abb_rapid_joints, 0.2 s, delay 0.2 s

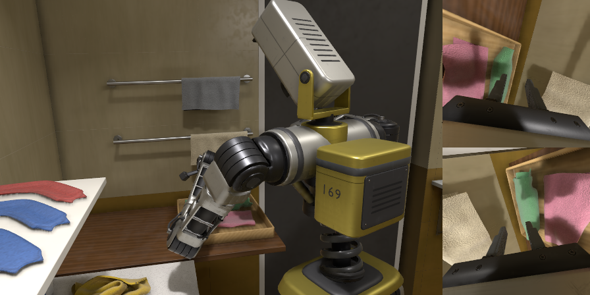R joints 92 19 -112 108 32 -82 28, 526 -53 167, 79 -9 -60, -58 20 -79, 40. L joints 34 14 -37 104 8 -77 -65, 572 73 168, 77 -16 -61, 58 -21 79, 39. Torso joints 468. Base. Camera -470 558 571, 85 -47 -23, -49 -87 -3
T_ROB_R: MoveAbsJ [92.4,19.1,-111.7,107.9,32.5,-82.3,27.7], vmax, fine, tool0;
T_ROB_R: g_MoveTo 39.9;
T_ROB_L: MoveAbsJ [34.5,14.0,-36.7,104.3,8.0,-76.7,-64.6], vmax, fine, tool0;
T_ROB_L: g_MoveTo 39.5;
Set_torso [467.9];
Set_base [0.0,0.0,0.0];

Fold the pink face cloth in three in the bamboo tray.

T_ROB_R: MoveAbsJ [92.8,19.2,-111.4,108.2,33.0,-82.4,27.4], vmax, fine, tool0;
T_ROB_L: MoveAbsJ [34.9,13.9,-36.5,104.6,8.2,-77.3,-64.7], vmax, fine, tool0;
Set_torso [447.6];
Set_base [0.2,0.0,0.0];
